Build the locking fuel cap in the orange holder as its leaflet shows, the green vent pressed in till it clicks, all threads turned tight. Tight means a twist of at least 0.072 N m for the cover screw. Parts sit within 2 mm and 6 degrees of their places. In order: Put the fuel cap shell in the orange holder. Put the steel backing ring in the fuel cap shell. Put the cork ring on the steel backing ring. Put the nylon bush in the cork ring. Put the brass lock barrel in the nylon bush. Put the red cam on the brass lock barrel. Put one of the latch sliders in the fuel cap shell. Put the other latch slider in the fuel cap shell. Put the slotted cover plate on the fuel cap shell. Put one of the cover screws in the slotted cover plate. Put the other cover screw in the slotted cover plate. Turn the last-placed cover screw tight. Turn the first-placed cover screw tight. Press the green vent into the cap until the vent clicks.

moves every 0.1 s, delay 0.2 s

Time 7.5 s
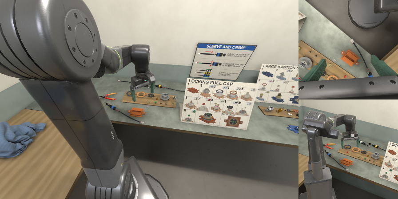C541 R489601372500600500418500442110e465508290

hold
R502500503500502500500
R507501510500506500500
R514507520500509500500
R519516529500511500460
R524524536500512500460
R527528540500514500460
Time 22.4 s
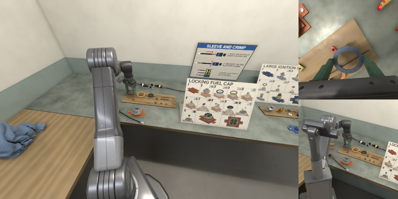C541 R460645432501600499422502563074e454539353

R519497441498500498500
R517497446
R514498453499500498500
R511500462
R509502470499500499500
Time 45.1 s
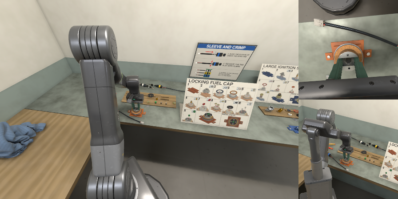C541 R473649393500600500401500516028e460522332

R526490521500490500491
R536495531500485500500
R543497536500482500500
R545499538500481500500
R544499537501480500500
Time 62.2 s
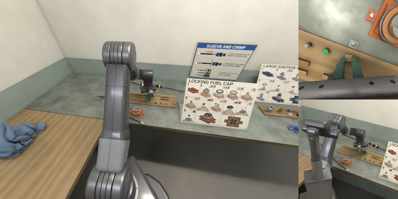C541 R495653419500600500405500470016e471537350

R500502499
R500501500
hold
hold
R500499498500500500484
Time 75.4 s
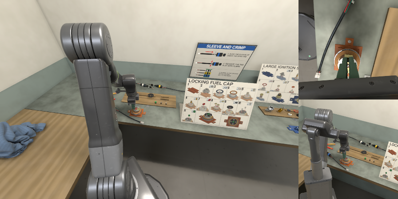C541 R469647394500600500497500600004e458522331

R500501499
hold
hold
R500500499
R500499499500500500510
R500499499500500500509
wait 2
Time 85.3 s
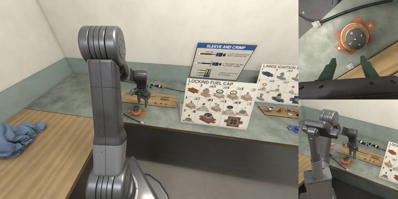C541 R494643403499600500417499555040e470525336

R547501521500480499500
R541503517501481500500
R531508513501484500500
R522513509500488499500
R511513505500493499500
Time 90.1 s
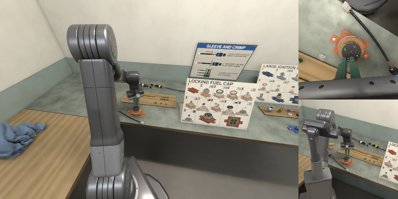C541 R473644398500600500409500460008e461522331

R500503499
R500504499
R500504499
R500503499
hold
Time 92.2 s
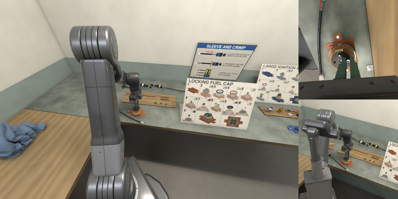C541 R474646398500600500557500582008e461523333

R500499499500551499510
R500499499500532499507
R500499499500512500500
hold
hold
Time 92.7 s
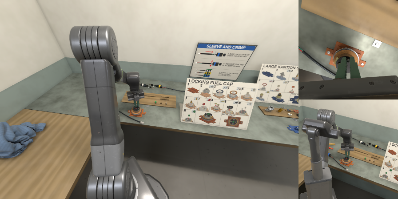C541 R474646398500600500597500526015e461523333

hold
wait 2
R500495499500490500500
R503490499500481500500
R511489501501475500500
R519492504501470500503
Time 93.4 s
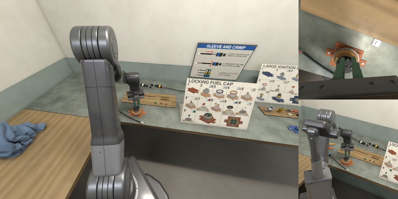C541 R474645398500600499594500535015e461522332

R527496507500466500500
R533498509500463500500
R537499509500460500500
R539500510500457500500
R540500510500455500500
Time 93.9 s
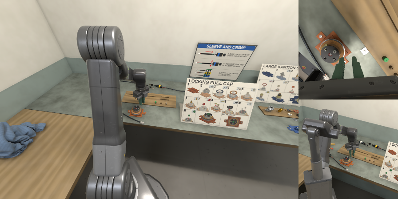C541 R487642402500600500557500582018e468524334

R540500510500455499500
R539500510500454499500
R539500510500454500500
R538499509500455500500
R535500508501456500500
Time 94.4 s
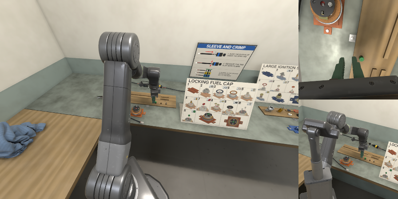C541 R509643408500600500476500597018e479530341

R531501508501458500500
R528503507500461500500
R522507505500465499500
R517510503500468499500
R511511502500472500500
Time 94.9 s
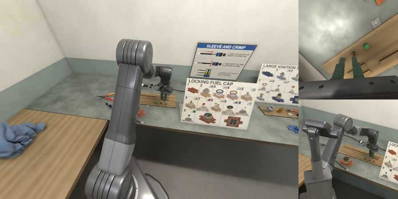C541 R526644412499600500415500553018e487536346

R506511501500478500500
R502509500501487500500
R501506499
R500502499
hold
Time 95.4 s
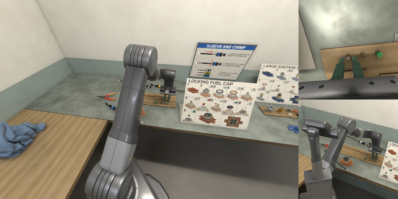C541 R531650413500600500401500516018e490539348

hold
hold
R499503499
R499507499
R499506499
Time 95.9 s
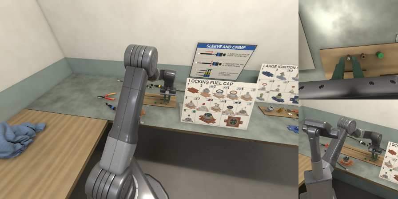C541 R531651413500600500401500516018e490539349

R500503500
R500502499
R500502499
hold
hold
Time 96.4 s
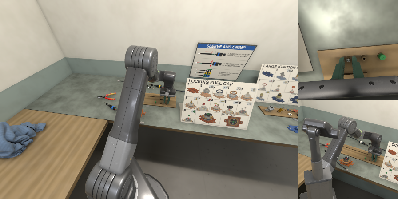C541 R531653413500600500401500516018e490541350

R499499499500500500482
hold
hold
R500499499
hold
hold
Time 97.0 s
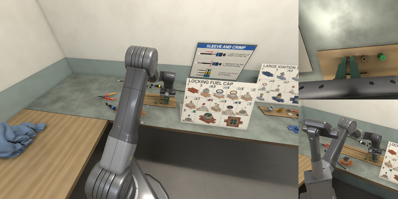C541 R530654414500600500401500516008e490541350

R499490499500497500500
R497479498500493500500
R487470494500491499500
R475469488500490500500
R460478482500488500500
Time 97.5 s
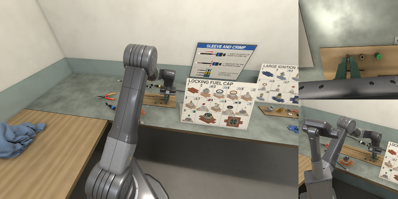C541 R528646413500600500400500508008e488536346

R449491477500486500500
R443498476500486500500
R443499475500486500500
R444499475500486501500
R445499476500486501500
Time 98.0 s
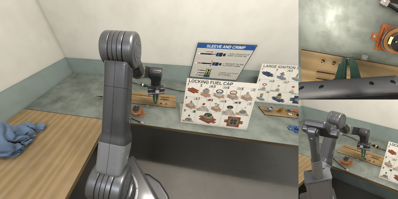C541 R499641400501600500402501480008e474524334

R450499478499488500500
R457500481499489500500
R465502485500490501500
R473503488500492501500
R483505491
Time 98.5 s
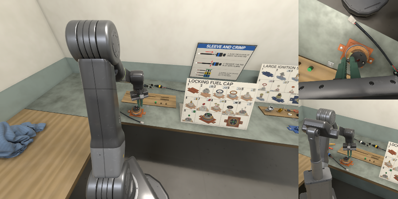C541 R476641390500600500408500460008e462519325

R491507495
hold
R499501499
hold
hold
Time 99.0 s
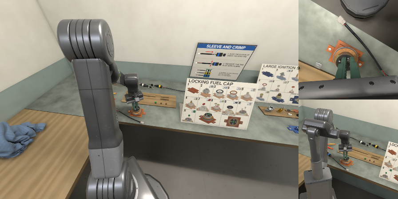C541 R472644389500600500409500458008e460519325

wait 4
R499500500
R499501500
R500501499
R500502499
R500502499
R500503499
R500504499
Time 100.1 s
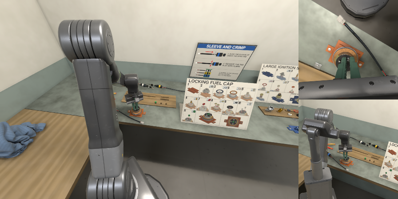C541 R472645389500600500409500458008e460519326

R499504499
R499503499
hold
R500501499
hold
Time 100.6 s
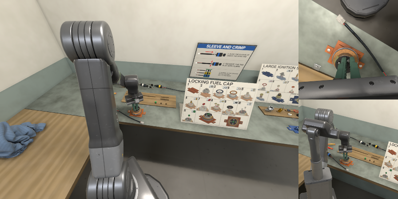C541 R472646389500600500409500458008e460520327

hold
R500501499500522500500
R500501499500545500500
R500501499500555500500
R500501499500556500500
R500501499500556500500
R500501499500555500500
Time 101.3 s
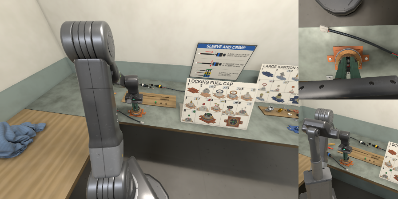C541 R472646389500600500405500530008e460520327

R500501499500555499500
R500500499500556499500
R500500499500556500500
R500500499500556500500
R500500499500555500500
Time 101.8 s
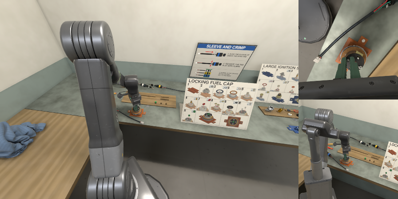C541 R472646389500600500477500597008e460520327

R500500499500555500500
R500500499500555500500
R500500499500555499500
R500500499500555499500
R500500499500551500510
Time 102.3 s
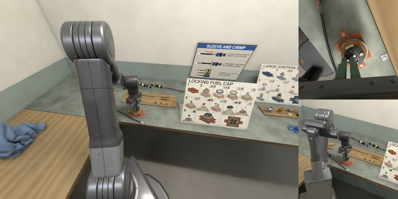C541 R472646389500600499578500562008e460520327

R500500499501532500507
R500500499500512500500
R500500499500502500500
hold
hold
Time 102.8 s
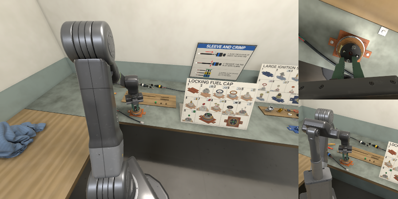C541 R472647389500600500596501527015e460520327

hold
hold
R500499499500477500500
R500499499500453500500
R499499499500445500500
R499499499500444500500
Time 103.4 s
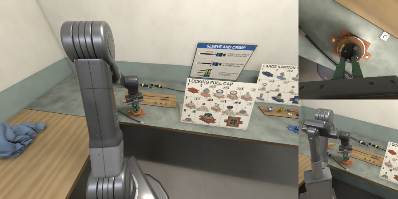C541 R472646389500600500582500558015e460520327

R500499499500444500500
R500500499500444500500
R500500499500444500500
R500499499500444500500
R500499499500444500500
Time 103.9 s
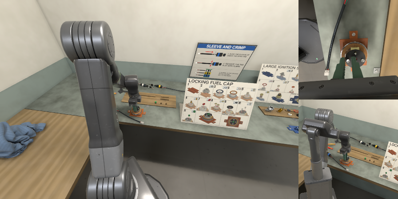C541 R472646389500600500491500600015e460520327

R500499499500444500500
R499500499500444501500
R499499499500444501500
R500499499500444500500
R500499499500444500500
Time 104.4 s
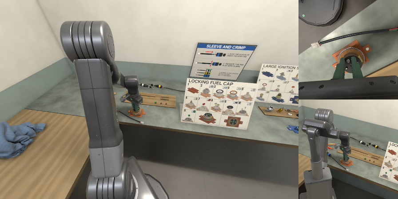C541 R472646389500600500405500532015e460520327

R500500499500445500500
R500500499500445500500
R500499499500444500500
R500499499500444500500
R500499499501444500500
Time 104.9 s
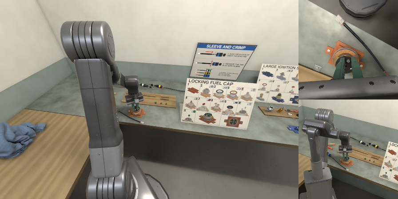C541 R472646389500600500425500434015e460520327

R499499499501444500500
R499499499500444500500
R500500499500444500500
R500500499500444500500
R500499499500444500500
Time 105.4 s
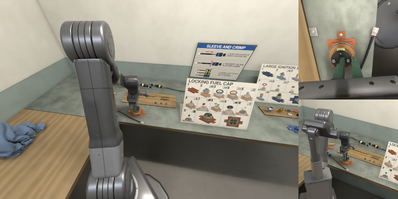C541 R472646389500600500509500400015e460520327

R500499499500444500500
R500499499500444500500
R499499499500444500500
R499500499501448500485
R500500499501468500500
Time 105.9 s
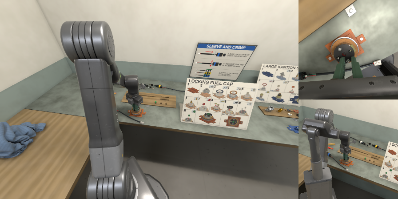C541 R472646389500600499591500458015e460520327

R500499499500488500500
R500499499
hold
hold
R500499499500524500500
R500499499500547500500
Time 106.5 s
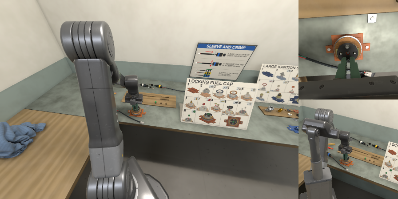C541 R472647389500600500599500486008e460520327

R500499499500555500500
R500499499500556500500
R500499499500556500500
R500499499500556500500
R500499499500556500500
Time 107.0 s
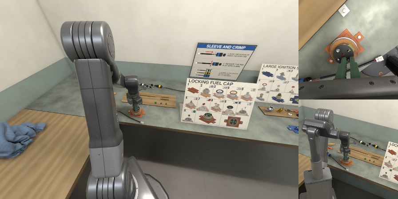C541 R472647389500600500554500416008e460520327

R500499499500556500500
R500499499500556499500
R500499499500556499500
R499499499500556500500
R499499499501556500500
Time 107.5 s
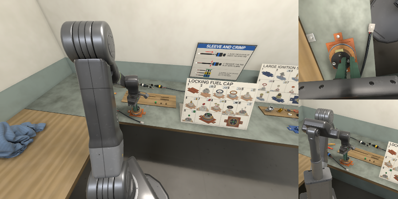C541 R472647389500600500454500411008e460520327

R500499499500556500500
R500499499500556500500
R500499499500556500500
R499499499500555500500
R499499499500556500500
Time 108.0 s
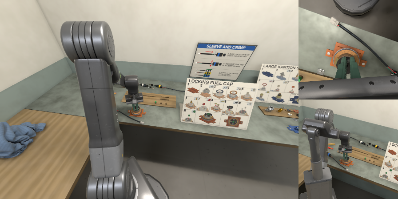C541 R472647389500600500400500496008e460520327

R500499499500556500500
R500499499501556500500
R500499499500556500500
R499499499500556500500
R500499499500556500500
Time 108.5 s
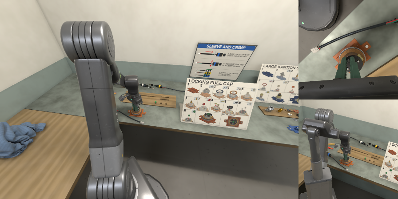C541 R472647389500600500446500584008e460520327

R500499499500556500500
R500499499500556500500
R499499499500556499500
R499499499500556499500
R500500499500556500500
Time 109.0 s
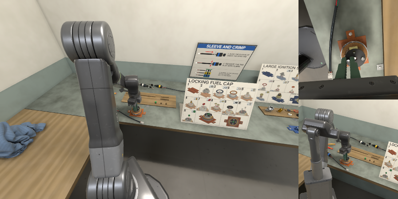C541 R472647389500600500555500583008e460520327

R500500499501552500510
R500499499500532500507
R500499499500511500500
hold
hold
